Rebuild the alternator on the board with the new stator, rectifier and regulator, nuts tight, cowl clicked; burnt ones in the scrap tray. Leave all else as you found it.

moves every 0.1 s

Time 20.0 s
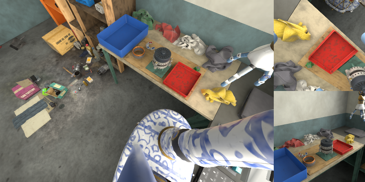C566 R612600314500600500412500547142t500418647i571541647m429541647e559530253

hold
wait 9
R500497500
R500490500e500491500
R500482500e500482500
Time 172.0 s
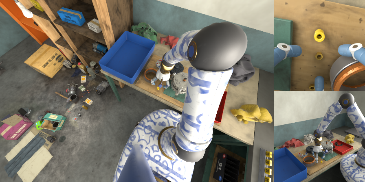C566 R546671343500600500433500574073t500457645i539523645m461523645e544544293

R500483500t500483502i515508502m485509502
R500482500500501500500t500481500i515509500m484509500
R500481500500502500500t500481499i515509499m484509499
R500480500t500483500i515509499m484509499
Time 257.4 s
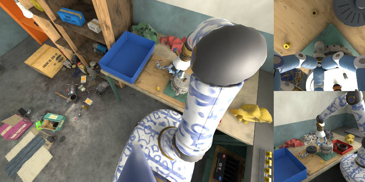C566 R565646346499600500595501468007t500488632i510506632m489505633e541538283

R500501500499561500500
R500501500499561499500
R500501500500562499500t500506496i492494494m510496493e479507505
R500501500500562499500t500501499i499499499m502499499
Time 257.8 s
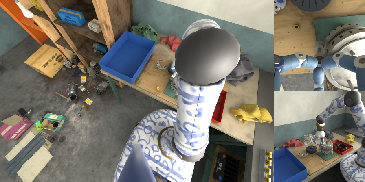C566 R565646346500600500534500406007t500488632i510506632m489505633e534541284

R500501500500552500500t500499500i501500500m499500500
R500501500500529500500t500498500i501501500m498501500
Rt500497500i502501500
Rt500497500i503502500m497502500
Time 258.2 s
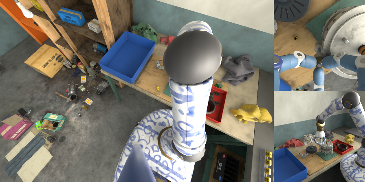C566 R565646346499600500497500400011t500485632i511507632m488506633e529543286

Rt500495500i506503500m494504500
Rm495503500
hold
Rt500499501m499501500
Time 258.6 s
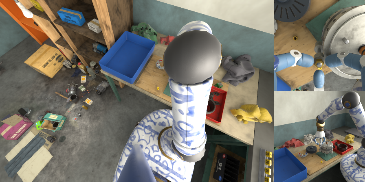C566 R565646346500600500498500400022t500481632i516510632m483509633e529543286

hold
hold
R501500500500476500500
R501500500500451500500
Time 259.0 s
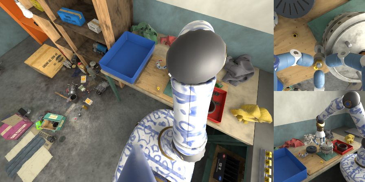C566 R565646346500600500521500402022t500481633i517510632m483509633e531542285

R501499500500440500500
R500500500500439500500
R499500500500439501500
R500499500500439501500
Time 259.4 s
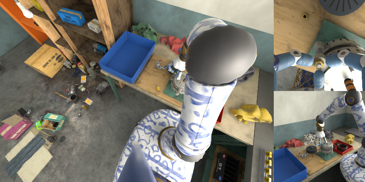C566 R565646346499600500589500455023t500481633i517510632m483509633e538539284

R500499500500439500500
R500499500500440500500
R500500500500440501500e509498498
R500500500500439501500
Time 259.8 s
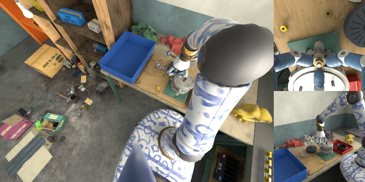C566 R565646346500600500591500540022t500481633i517510632m483509632e544538282

R500500500500439500500
R500500500500440500500
R500500500500440501500
R500500500500439501500
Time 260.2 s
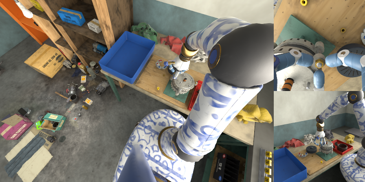C566 R565646346500600500526500596022t500481633i517510632m483509632e548537282

R501500500500439500500
R500500500500439500500
R499500500500439500500
R500500500500440501500t500503499i498499500m502499500
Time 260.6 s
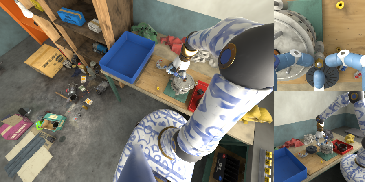C566 R565646346500600500441500581022t500481633i517510632m483509632e552537281

R500500500500440501500t500506499i496498500m504498500e505500499
R500500500500439500500t500505500m504498500
R500499499500439500500t500504500i496498500m504498500
R501499499500439500500t500504500i496497500m504498500
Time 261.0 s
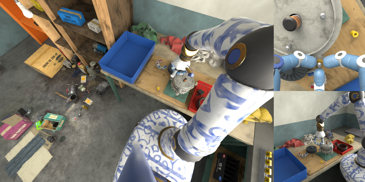C566 R565646346500600500400500506012t500487632i512508632m487507633e555537280

R500500500500439500500t500499500m504498500
R499501500500448500500i496497500m500501500
R500501500500489500500t500503498i496498497m505498497
R501501500500534500500i497498497
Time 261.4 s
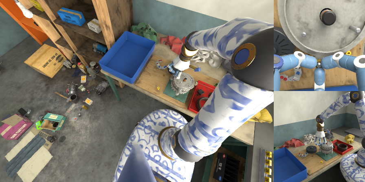C566 R565646346500600500406500465009t500488632i510506632m489507632e558537280

R500501501500557500500
R500501501500562500500i497498497m504497497
R500501500500562500500i496497497m505496496
R500501500500562500500t500504498i495497496
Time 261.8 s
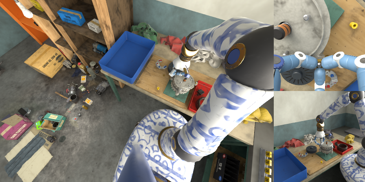C566 R565646346500600500413500550008t500488632i510506632m490507632e555537280

R500500500500562500500i494496496m506496496e488501503
R500500500500563500500t500505498i493496496m507495495
R500501500500562500500
R501501500499561500500t500506497i493495495m508495494
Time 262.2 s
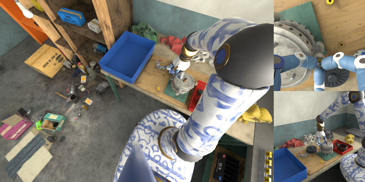C566 R565646346499600501486499599008t500488632i510507632m489506632e551537281

R501501500499561500500t500506496i492494494m509495493
R501501500500562499500
R501501500500562499500t500507495i491493492m511495492
R501501500500561500500
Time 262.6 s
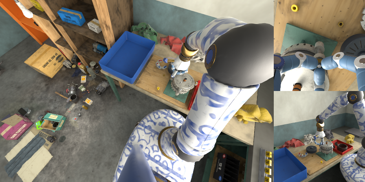C566 R565646346500600500569500573008t500488632i510507632m490506632e547537282

R501501500500561500500t500508495i490493492m512494491
R501501500500562499500t500509494i489492491m513494490e485503504
R501501500499562498500
R500501500500561498500i488492490
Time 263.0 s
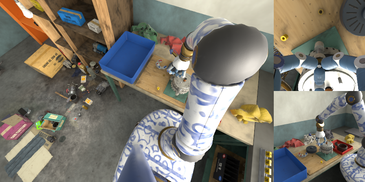C566 R565646346501600499600499491008t500488632i510507632m490506632e542539283

R501501500500561499500
R501501500500561499500
R501501500500561498500
R500501500500562498500t500507496i491494493m511495493
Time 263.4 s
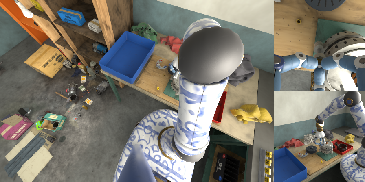C566 R565646346501600498556498417008t500488632i510507632m490506632e535541285

R500501500501562498500t500502499i497498498m504498498e477510506
R500501500501557498500t500499500i501500500m499500500
R500501500500536498500t500498500i501501500m499501500
R501501500499514499500t500497500i502501500m498501500
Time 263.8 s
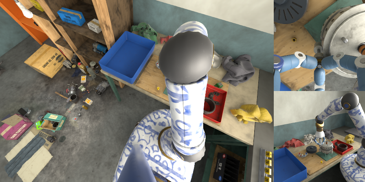C566 R565647346502600498493498400010t500487632i510507632m489507632e528544287

Rt500497500i503502500m497501500
Rt500495500i505503500m495503500
Rm495503500
Rt500497501i504501501
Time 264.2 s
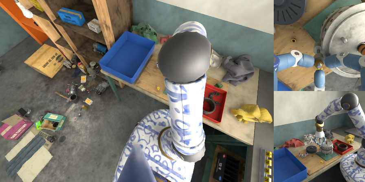C566 R565647346502600498493498400020t500482632i515510632m484509632e527544287

R500499500500492500500t500498501
R500499500500470501500m500500501
R500499500499450501500
R500499500499441501500
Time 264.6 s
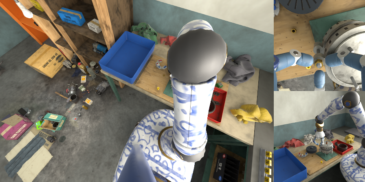C566 R565646346502600498542497409023t500481633i517509632m483510633e531542286

R500500500499439502500
R500500500499439502500
R500499500499440502500
R500499500498440501500
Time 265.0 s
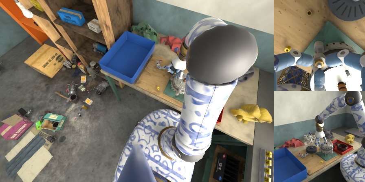C566 R565646346502600498597498475022t500481633i517509633m483510633e539539284

R500500500498439501500
R500500500499439502500
R500500499499440502500e510498498
R500499499499440502500
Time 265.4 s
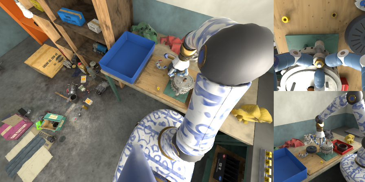C566 R565646346502600498580499559022t500481633i517509633m483510633e544538283

R500500500498439502500
R501500500498439502500
R500500500499439501500
R500500500499439501500
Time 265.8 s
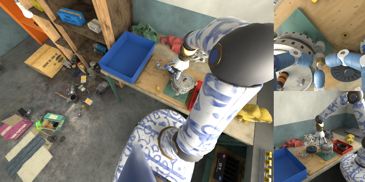C566 R565646346502600498504502600022t500481633i517509633m483510633e549537282

R500499500499440502500
R500499501498440502500
R500500500499439501500t500504500i497498500m504498500
R500500500499439501500t500505500i496498500m505497500e505500499
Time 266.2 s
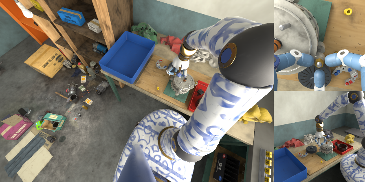C566 R565646346502600498425503566019t500483633i515509633m485509633e553537282

R500500500499439502500t500505500i496498500
R500500500498439502500t500504500i496498500m505497500
R501500500499439501500t500504500i496498500m505497500
R500500500499440501500t500504500i496497500m505497500
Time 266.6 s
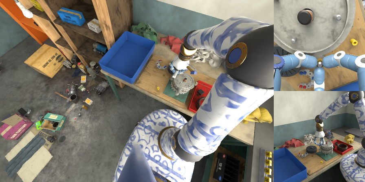C566 R565646346502600498401502483009t500488633i512507633m489506634e556537281

R500501499499454501500t500500499i499499499m502499498
R500502499500498500500t500503497i495496496m506498495
R500502499500540499500
R500502499501559498500t500503498i496497497
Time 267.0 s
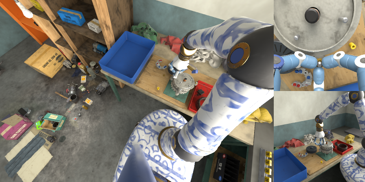C566 R565646346502600498400502493009t500487632i511507632m489505633e557537281

R500502499501563497500i495497497m507498496
R500501499501563497500t500504497i494496496
R500501499501563498500t500505497m508498495e487502504
R500501499501563498500m509497495
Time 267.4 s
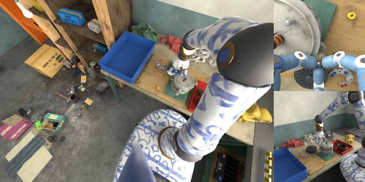C566 R565646346503600497433504574009t500487632i511507632m489505633e552537282

R500501499501563497500i493495495m510497494
R500501500502563497500t500506496i492494494m510496493
R500501500502563497500
R500501500502562496500t500507495i491494493m512496492
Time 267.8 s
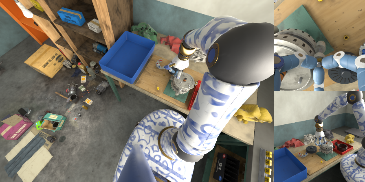C566 R565646346504600496516503599009t500487632i511507632m490505633e548538283

R500502500502562496500t500508495i490493493m512495491
R500501500503562496500
R500501500503563496500t500509495i489492492m514494490
R500501500503562496500e483504504
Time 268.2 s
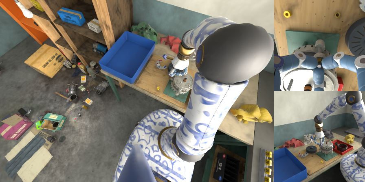C566 R565646346505600495587498549008t500488632i510507632m489505633e544539284

R500501500503562496500t500510493i488491490m516494488
R500501500503562496500
R501501500503562496500
R501501500503562496500
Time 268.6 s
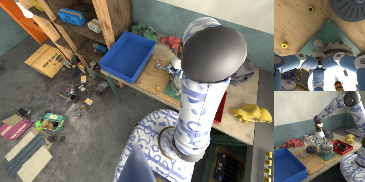C566 R565646346506600494593493463007t500489632i510507632m489504633e537541286

R501501500504563495500t500509494i489489490
R501501500504562495500
R501501500504562496500t500506496i492493494m511497493e477510505
R501501500504562496500t500502499i498498499m503499499
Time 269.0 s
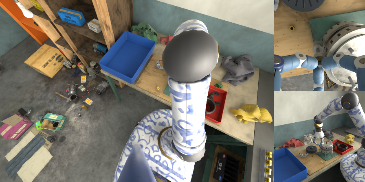C566 R565646346506600494528493404007t500488632i510507633m490504633e529544287

R501501500503555496500t500499500i500501500m499500500
R501501500502532497500t500498500i501501500m498501500
R501501500501512499500t500497500i502502500
Rt500497500i503502500m497502501
